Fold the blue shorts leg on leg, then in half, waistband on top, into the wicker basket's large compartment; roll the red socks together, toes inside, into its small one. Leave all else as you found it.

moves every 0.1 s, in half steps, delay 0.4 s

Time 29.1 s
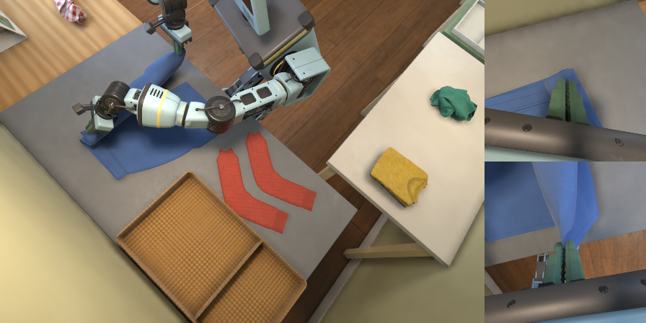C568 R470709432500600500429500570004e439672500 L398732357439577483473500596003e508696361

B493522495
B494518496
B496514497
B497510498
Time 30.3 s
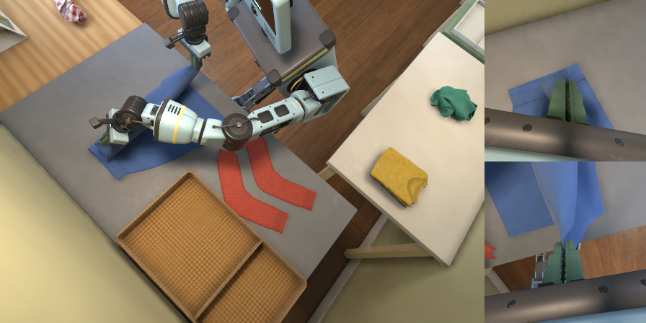C568 R483709421500600500431500573004e455672491 L409732349439577485476500597003e519696349

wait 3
R512510485 L505506493503498501500
R526520471503498501500 L509510487504498500500
R531524464504498503500 L511514481507498501500
R529524465502500504500 L510514484507496501500
R527526469501498502500 L511514486507496501500
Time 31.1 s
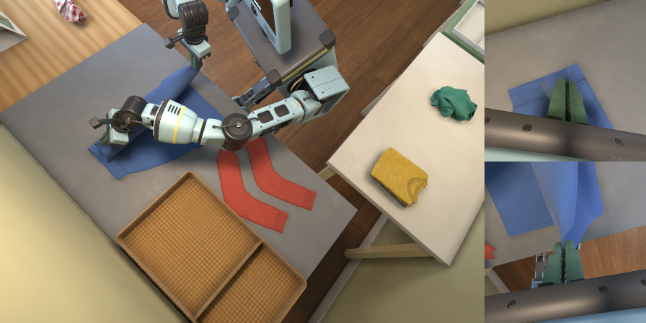C568 R483709421500600500431500573004e455672489 L409732348438577485476500597003e519696349

R527528469501498502500 L509514487507496501500
R525528469501500502500 L508514485505496502500
R524528472504500503500 L509514487505496502500
R523530475504498503500e515500463 L510516488506498499500
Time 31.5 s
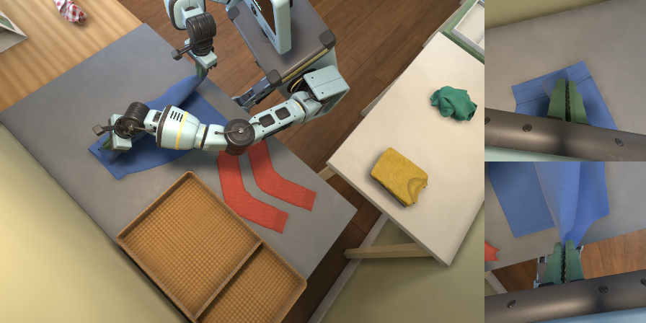C568 R490715413498600502430498572004e457673479 L411735345438578487473495596003e522698345

R521530476 L509516487506498499500
R520530477501498502500 L507514487507496501500
R518532478 L506514490507496501500
R517534480502498504500 L505516488507498501500
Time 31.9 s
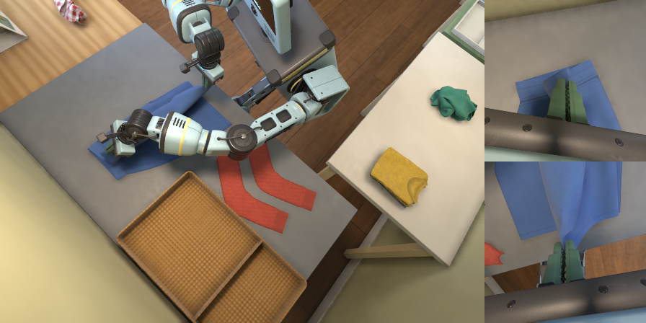C568 R495721407497600504430495571004e460674471 L413738342438578489471491595003e524701341

R515534481504498503500 L506518490508498503500
R515536481504498503500 L506518490508498503500
R516536483502500504500 L506516490507498501500
R514538484502500504500 L506516490507498501500
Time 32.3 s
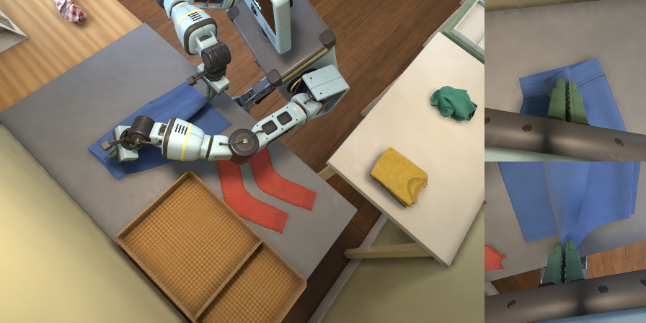C568 R500728402495600505429493570004e462676464 L415742339438578491469486594003e526703339

R514538484504498503500 L505518493508498503500
R512540485504498503500 L504518491508500503500
R512542487504498503500 L506518490508500503500
R510542488503498505500 L505520493508498503500
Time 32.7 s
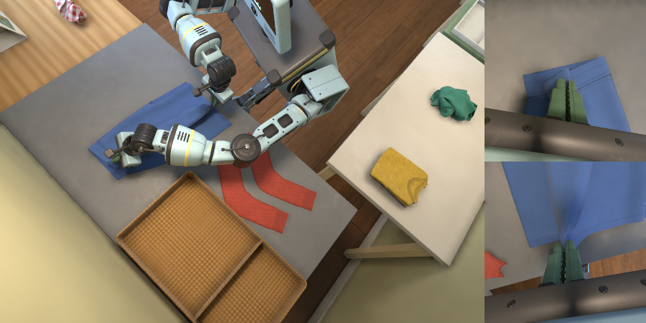C568 R503736398492599507428490569004e465680458 L417745337438578495467480592003e528706337

R510544488503498505500 L504520494507498501500
R508544489 L504520494507498501500
R507542492504500503500e514512479 L504518494506500504500
R504526496e511506486 L501510497504500503500
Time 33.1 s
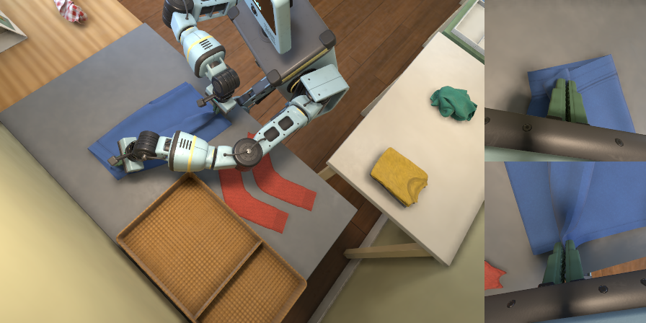C568 R506745395490599510428486568004e468684452 L418749335436577499467474591003e530709335

L502504499
R500500500
hold
hold
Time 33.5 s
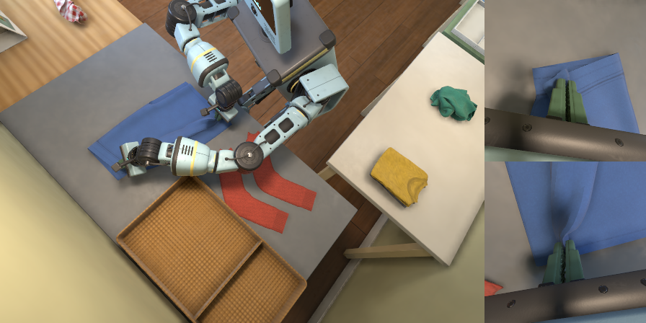C568 R508754393487598512428482567004e471687448 L419753334435576502467469589003e531712334

hold
R502500499500498500510 L499500498502500499510
R503500496499498498519 L501500497503500501521
R504498496499500498500 L503500496503500501500
R504498496499502498512 L505500493503500501516e505494493
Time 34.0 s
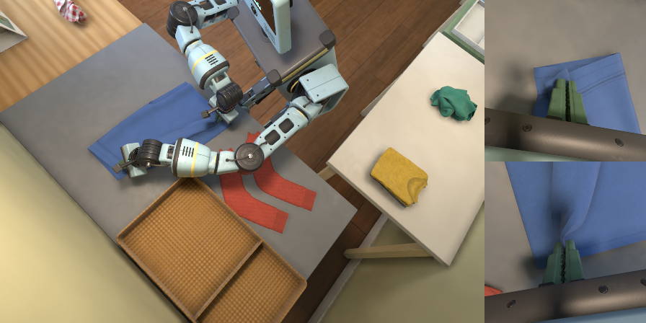C568 R508755393487598512428483567004e470688448 L419754334435576502467469589003e531712333

R504498496 L505498493503500501500
R504496496497500499508 L507496492503500501508
R506492495496500497500 L511496490503500501500
R507488492496500496509 L515492486501500502508
